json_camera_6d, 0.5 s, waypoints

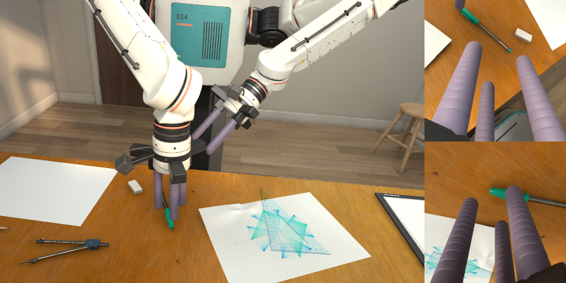R -82 130 607, -6 90 43, -97 -15 18, 38. L -16 7 704, -67 74 -11, -75 -66 9, 45. Camera 463, 7 -88 -47
{"right": {"position": [-0.082, 0.130, 0.607], "rotation": [-0.229, 0.406, -0.885, -0.971, -0.155, 0.180], "gripper": 0.038}, "left": {"position": [-0.016, 0.007, 0.704], "rotation": [0.006, -0.148, -0.989, -0.746, -0.659, 0.094], "gripper": 0.045}}

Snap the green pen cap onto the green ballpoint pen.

{"right": {"position": [-0.082, 0.080, 0.595], "rotation": [-0.224, 0.254, -0.941, -0.975, -0.060, 0.216], "gripper": 0.043}, "left": {"position": [-0.016, 0.007, 0.705], "rotation": [0.000, -0.148, -0.989, -0.745, -0.659, 0.099], "gripper": 0.045}}
